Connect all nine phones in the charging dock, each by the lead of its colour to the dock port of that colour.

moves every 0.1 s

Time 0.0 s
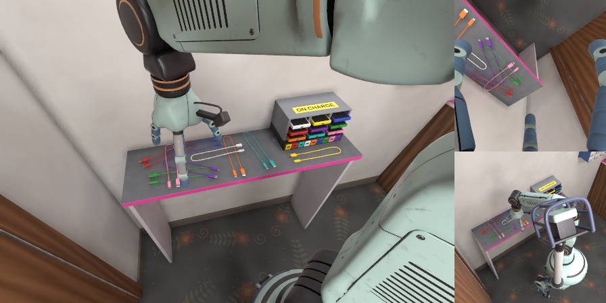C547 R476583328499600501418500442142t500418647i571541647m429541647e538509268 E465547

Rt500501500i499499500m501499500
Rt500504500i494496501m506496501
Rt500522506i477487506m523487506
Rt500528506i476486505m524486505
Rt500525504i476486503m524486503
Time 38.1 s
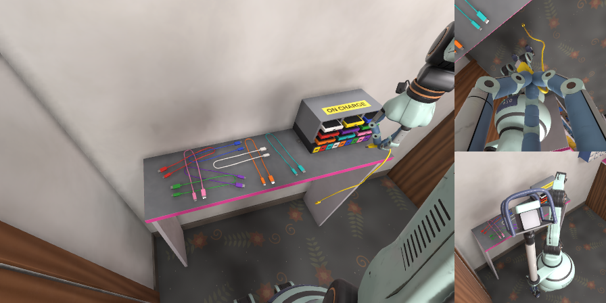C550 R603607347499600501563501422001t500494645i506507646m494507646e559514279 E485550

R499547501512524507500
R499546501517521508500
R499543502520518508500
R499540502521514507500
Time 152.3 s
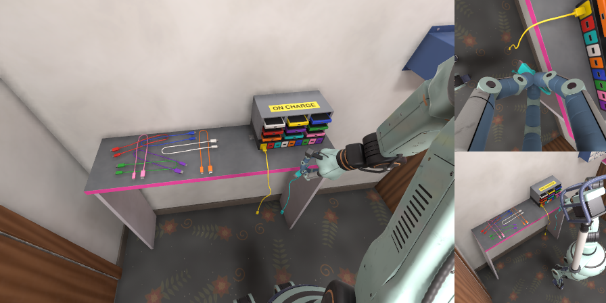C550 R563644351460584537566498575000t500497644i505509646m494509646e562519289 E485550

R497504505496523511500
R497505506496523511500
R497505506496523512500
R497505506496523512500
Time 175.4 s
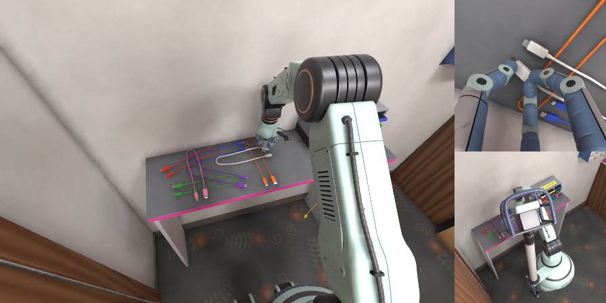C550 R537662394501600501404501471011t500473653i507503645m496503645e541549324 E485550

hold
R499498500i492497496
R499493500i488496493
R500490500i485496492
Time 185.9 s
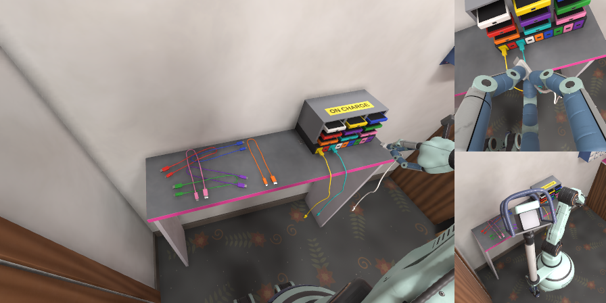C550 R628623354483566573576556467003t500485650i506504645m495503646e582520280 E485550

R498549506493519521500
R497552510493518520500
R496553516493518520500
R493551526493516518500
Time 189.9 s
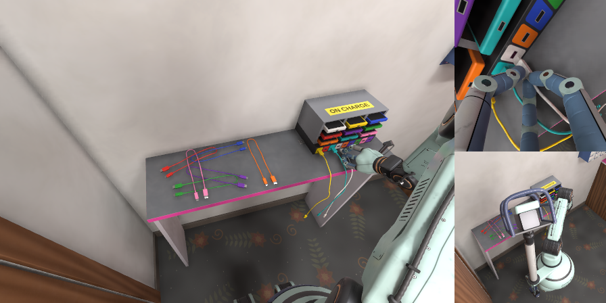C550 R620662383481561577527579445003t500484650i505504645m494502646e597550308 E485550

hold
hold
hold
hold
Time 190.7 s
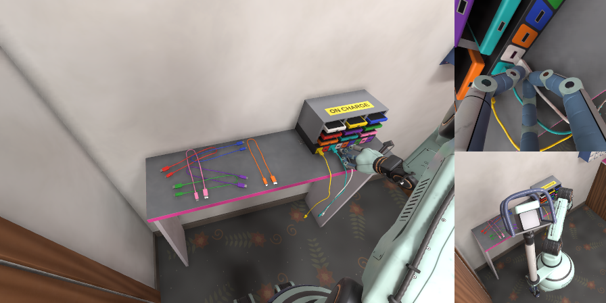C550 R620662383481561577527579445003t500484650i505504645m494502646e597550308 E485550

hold
hold
hold
hold
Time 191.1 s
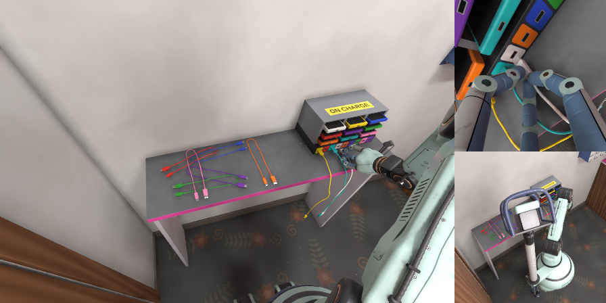C550 R620662383481561577527579445003t500484650i505504645m494502646e597550308 E485550

hold
hold
hold
R500501501
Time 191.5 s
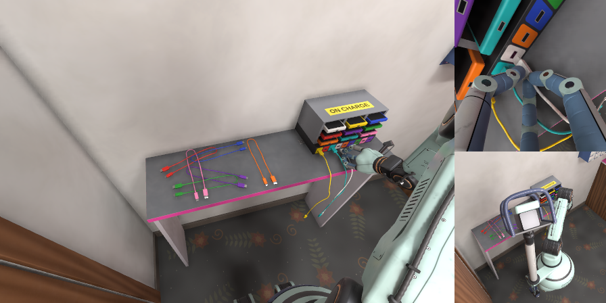C550 R620662383481561577527579445003t500484650i505504645m494502646e597550308 E485550

R500501502
R499500504
R499500505
R499500504
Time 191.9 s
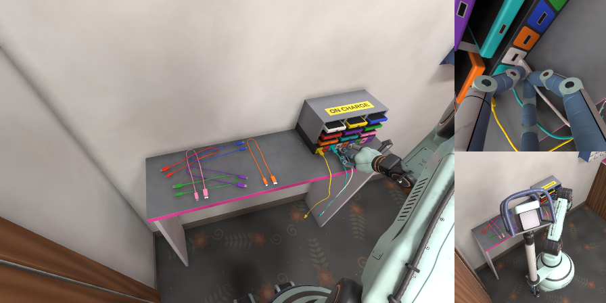C550 R620663385481561577527579445003t500484650i505504645m494502646e597551309 E485550

R499500503
R499500504
R499500504
R499500503
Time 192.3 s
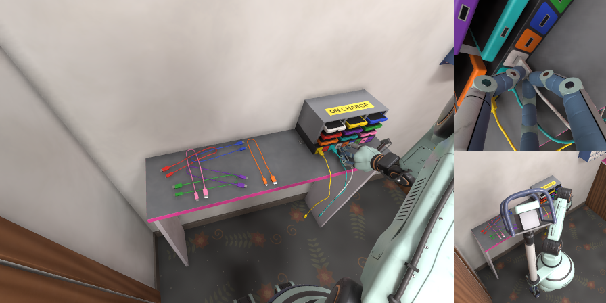C550 R619663386481561577527579445003t500484650i505504645m494502646e596551310 E485550

R499500504
hold
hold
Ri496494496
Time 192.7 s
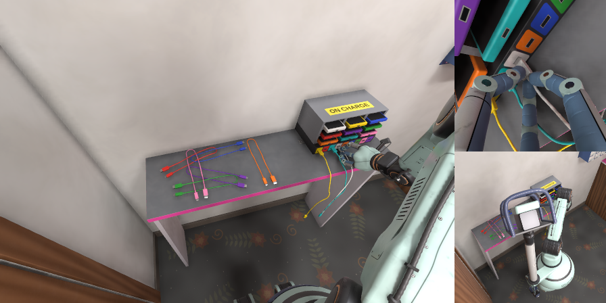C550 R619663387481561577527579445003t500485650i505504645m493502646e596551310 E485550

Ri495492494
Ri494490493
R499501503i492489492
R499501505i490487490m512491491
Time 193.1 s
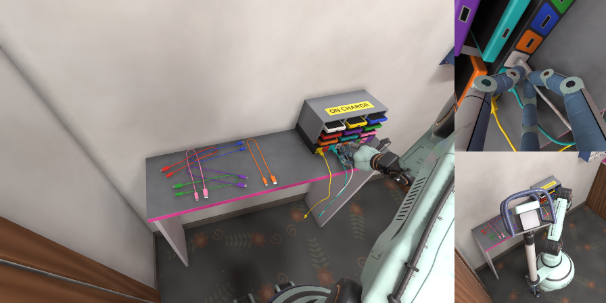C550 R619663387481561577527579445003t500484650i506504645m494502645e596551310 E485550

R499500507i489486490
R498500508
R498500509
R498500509
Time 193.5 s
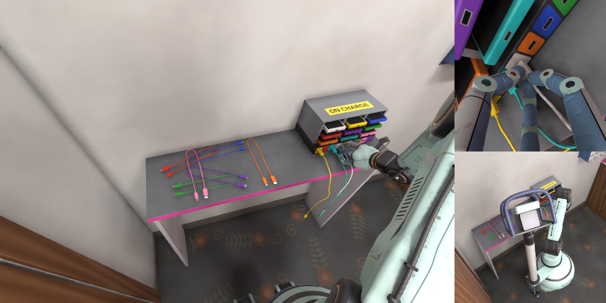C550 R619663388481561577527579444003t500484650i505504645m494502645e596551311 E485550

R498500508
Ri494496496
R499500507i493494495
Rm510492493
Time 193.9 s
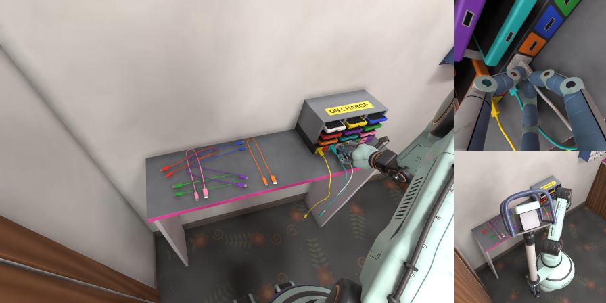C550 R619662389481561577527579444003t500485650i505505645m494503645e596551311 E485550

hold
R500501504t500501500
R501501501i493494495
R501500499
hold
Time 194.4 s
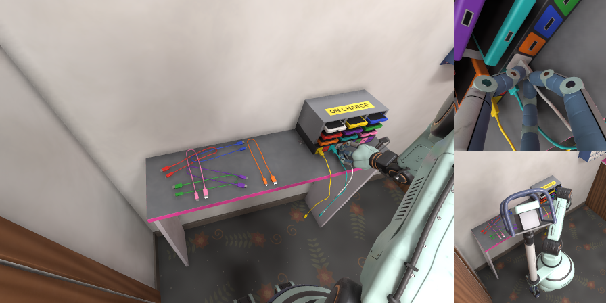C550 R619662388481561577527579445003t500485650i505504645m494503645e596551310 E485550

hold
Rt500489499i507504500m493504500
Rt500491498
Rt500491498i507504500m493505500
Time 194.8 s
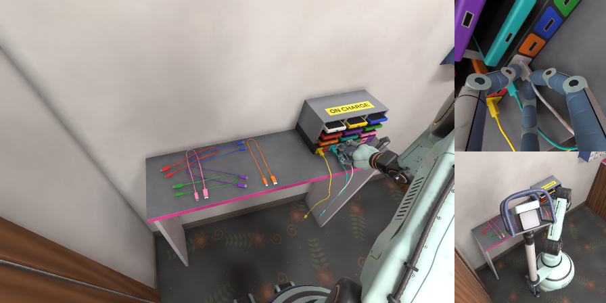C550 R619662388481561577527579445013t500477649i509506645m491504645e596551310 E485550

Rt500493500i506504500m494505499
Rt500499500i502501501m496503501
Rt500504500m498501502
Rt500506498m500500502
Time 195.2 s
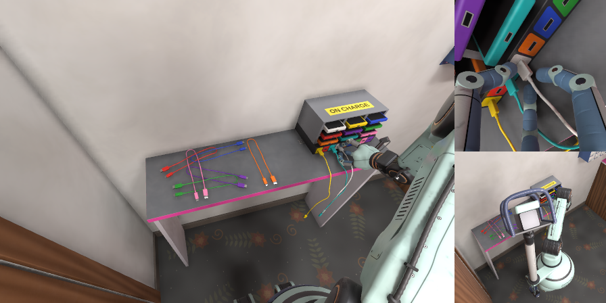C550 R619662388481561577527579445023t500474648i514509646m486508645e596551310 E485550

Ri499499501
Rt500502499i500499501
hold
hold
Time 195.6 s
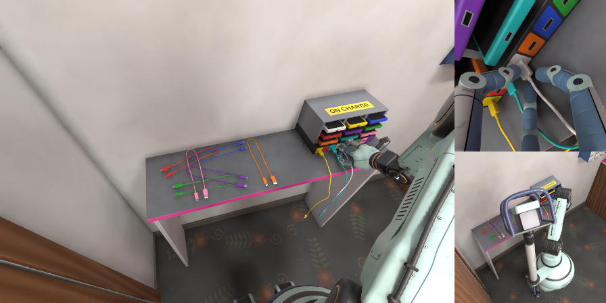C550 R619662388481561577527579445019t500478647i514508647m487507646e596551310 E485550

hold
R501493492
R500486483500498498500
R488485480498490494500
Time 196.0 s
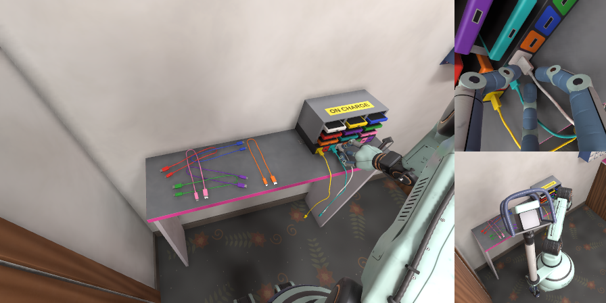C550 R619659384481561577529578445019t500478647i514508647m487507646e595548308 E485550

R475487481496482490500
R468492486495476487500
R466496491496473486500
R468498493496472486500
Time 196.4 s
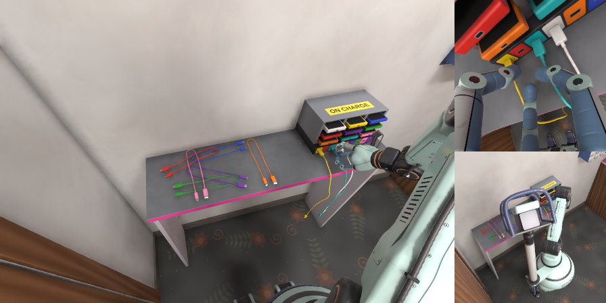C550 R606656377470570565559567455019t500478647i514508647m487507646e589540305 E485550

R471498493497472486500
R472498494498472486500
R473498495498472486500
R475498495498473486500
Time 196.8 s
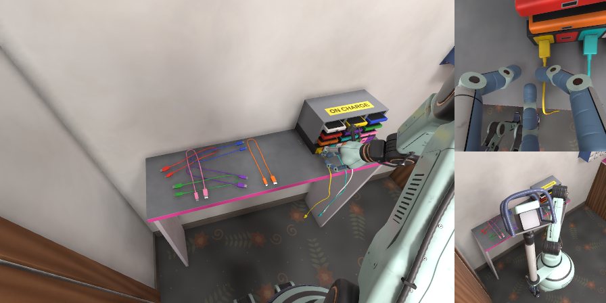C550 R594655374463579548585550484019t500478647i514508647m487507646e582537305 E485550

R475498495499472487500
R476498495499472488500
R476499495499472487500
R476499495500472487500
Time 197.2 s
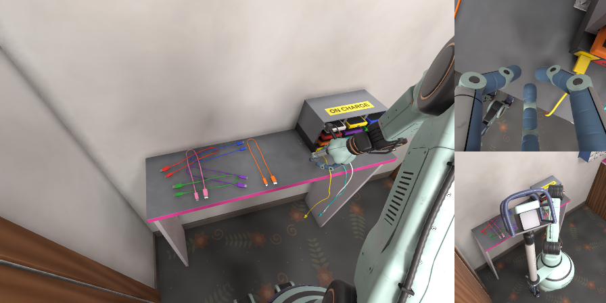C550 R583655371464588531593531522019t500478647i514508647m487507646e574534306 E485550

R477498496500472488500
R477498495500472489500
R477499495500472489500
R476499495500472489500
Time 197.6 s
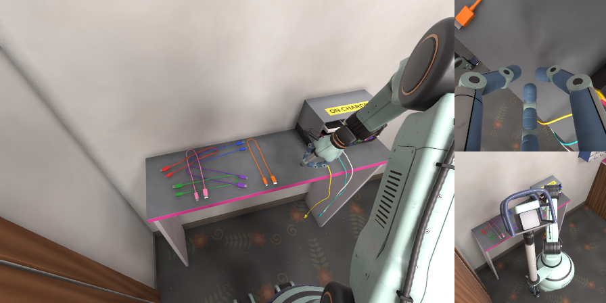C550 R573655369470594517579514559019t500478647i514508647m487507646e566531306 E485550

R476499495500472489500
R476498495501471490500
R475499495501471490500
R474499494500471491500
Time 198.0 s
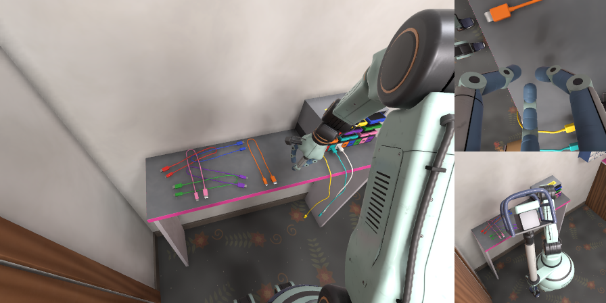C550 R562654366481598508548503588019t500478647i514508647m487507646e558529305 E485550

R473498494500471491500
R473499494501471491500
R472500493501471492500
R471501492500471492500
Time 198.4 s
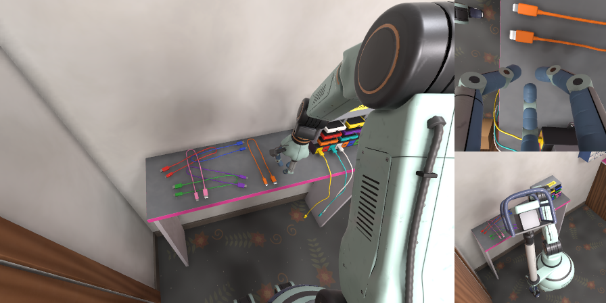C550 R550654363493600503505498600019t500478647i514508647m487507646e549528304 E485550

R471504493500472493500
R479512495499480496500
R489518497498491498500
R496513499499497499500
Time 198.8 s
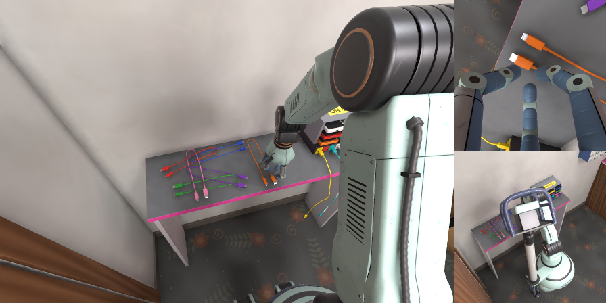C550 R542659361500600500475500597019t500478647i514508647m487507646e544529306 E485550

hold
hold
hold
Rt500489500
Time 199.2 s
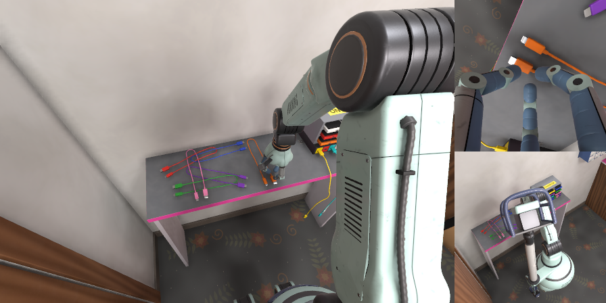C550 R541660361500600500475500597019t500478647i514508647m487507646e543530306 E485550

hold
hold
hold
hold
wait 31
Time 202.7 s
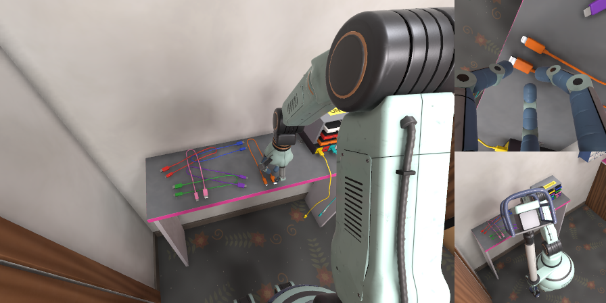C550 R541660361500600500475500597026t500468647i514508647m487507646e543530306 E485550

R500506501
R500512501
R500511500
R500508500
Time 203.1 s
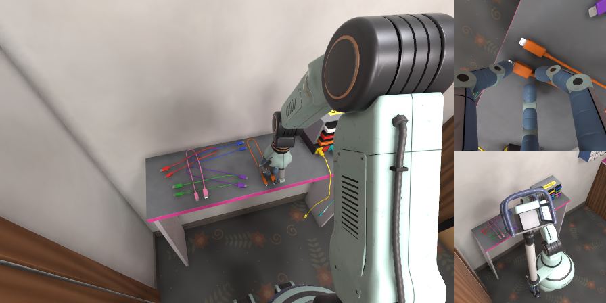C550 R541663361500600500475500597026t500468647i514508647m487507646e543532308 E485550

R500505500
R500503500
R500503500t500501500
Rt500502499
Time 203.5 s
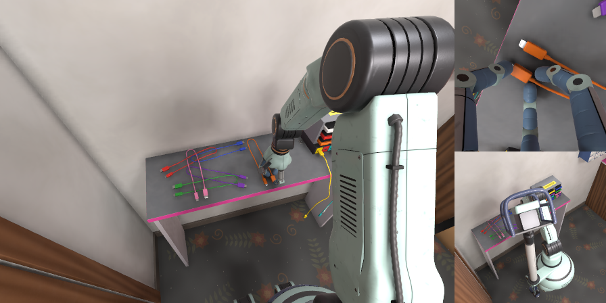C550 R541665361500600500475500597026t500467647i514508647m487507646e543533310 E485550

hold
Rt500503499
hold
R500501500t500501500
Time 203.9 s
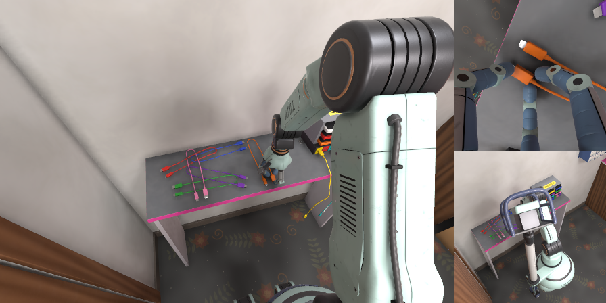C550 R541665361500600500475500597025t500469646i514508647m487507646e543533310 E485550

hold
Rt500499501
Rt500498501m500501501
R500502500m499501501
Rt500497501
Rm500499500
Rt500496501
Rt500497501i495497500m504497500
Rt500498501i489494496m512494496
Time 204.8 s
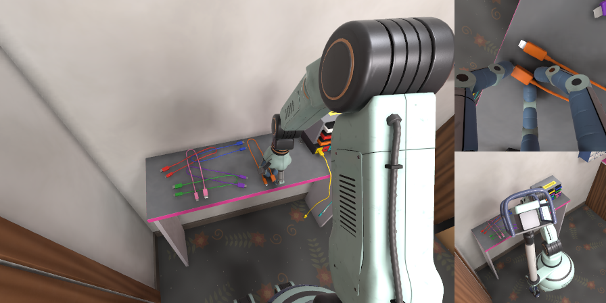C550 R541665361500600500475500597024t500467647i512507647m488507647e543533310 E485550

R500501500t500500501m513493495
Rt500501500i484491491m518490490
Rt500503499i483490489
Rt500505498i482490488m513492492
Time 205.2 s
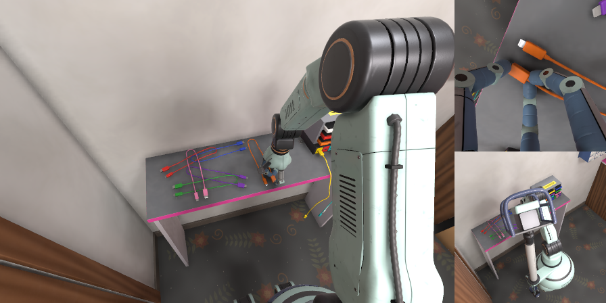C550 R541665361500600500475500597016t500465647i505502644m494503645e543533310 E485550

Rt500509497i482491487
Rt500512496i481491486
hold
hold
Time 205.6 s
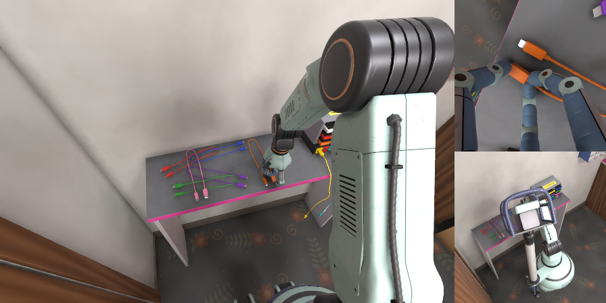C550 R541665361500600500475500597015t500465647i504502644m493503645e543533310 E485550

R500500499t500505500i496499498
R500497498t500507500i495498497
R500496498t500509500i492498496
R500495499t500511498i489497493
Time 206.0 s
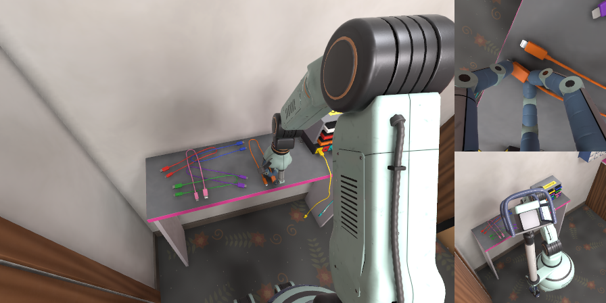C550 R541664360500600500475500597012t500469647i506502644m494503645e543532309 E485550

Rt500510497i486496492
Rt500505497i484497491
hold
Rt500492500i495500498
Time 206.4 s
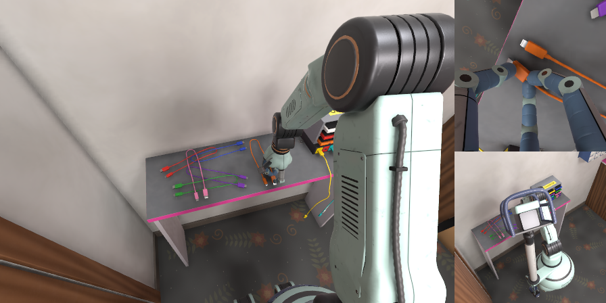C550 R541663360500600500475500597010t500472646i505501644m494502645e543532308 E485550

Rt500504501i493500497
Rt500509504i491501496
Rt500510503i488502495
Ri485502493
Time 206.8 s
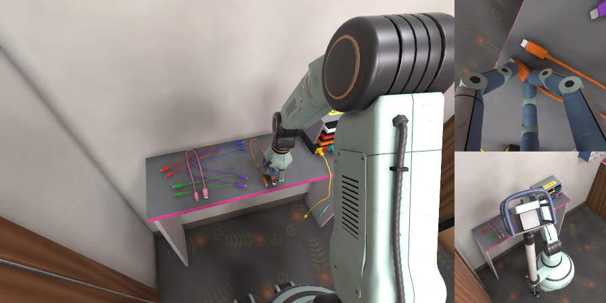C550 R541663360500600500475500597009t500475650i505502644m494503646e543532308 E485550

Rt500505499i483501490m513492491
R500502501t500504499i482500489
Ri488499493m513493492
Ri495499497
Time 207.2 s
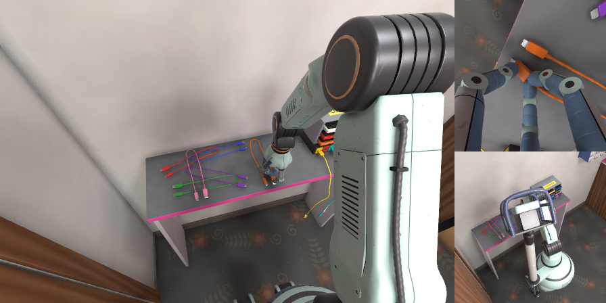C550 R541663360500600500475500597009t500475650i505503644m494503646e543532308 E485550

Ri497499498
hold
Ri494497497m512494492
Ri490496495m511494492
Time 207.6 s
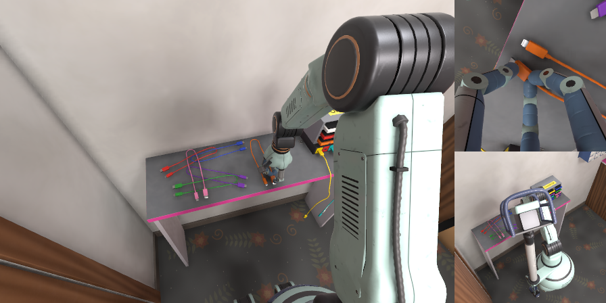C550 R541663360500600500475500597009t500475650i506503644m495503646e543532308 E485550

Ri487495493
R500501501i486495492
R500497500i486495491
R500492500i491497494
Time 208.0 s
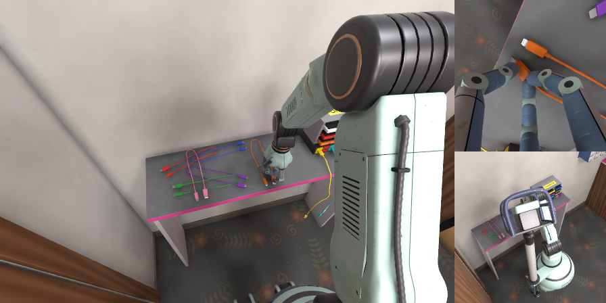C550 R541662360500600500475500597008t500475650i504501644m494502645e543531308 E485550

R500488500i495499497m513495492
R500488500i497500498
R500493500i496500498
Rt500503500i493500497m512495493
